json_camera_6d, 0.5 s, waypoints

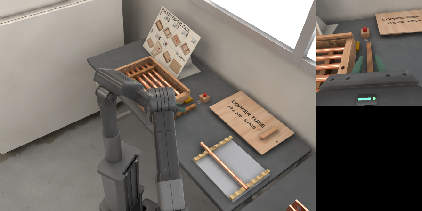R 120 10 1650, 67 6 74, 58 58 -57, 34. Base. Camera 1225, 3 -71 -70
{"arm": {"position": [0.120, 0.010, 1.650], "rotation": [0.467, -0.809, -0.356, 0.578, 0.584, -0.570], "gripper": 0.034}, "base": [0.000, 0.000, 0.000]}

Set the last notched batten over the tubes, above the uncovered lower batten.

{"arm": {"position": [0.138, 0.026, 1.685], "rotation": [0.467, -0.809, -0.356, 0.579, 0.584, -0.569], "gripper": 0.034}, "base": [0.000, 0.000, 0.000]}
